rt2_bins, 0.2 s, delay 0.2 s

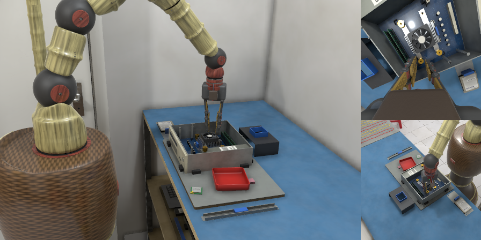R 595 182 80, 0 -1 -100, -93 37 -1, 26. Camera 184 -1145 686, 19 90 -39, 98 -20 1

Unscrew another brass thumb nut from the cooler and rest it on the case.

0 129 128 121 129 128 128 205
